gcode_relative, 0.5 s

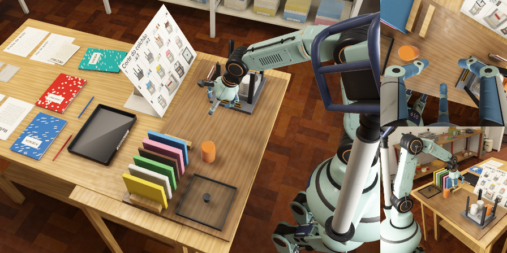R 465 90 211, 31 7 -95, 17 -99 -2, 67, tips 0 -42 146, 36 21 147, -36 21 146. Base. Camera -40 807 1257, 40 -44 -80, -79 -61 -6

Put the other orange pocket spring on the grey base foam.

G91 G1 X-37.9 Y93.5 Z-54.5 A-4.0 B-3.3 C7.7 S67.5
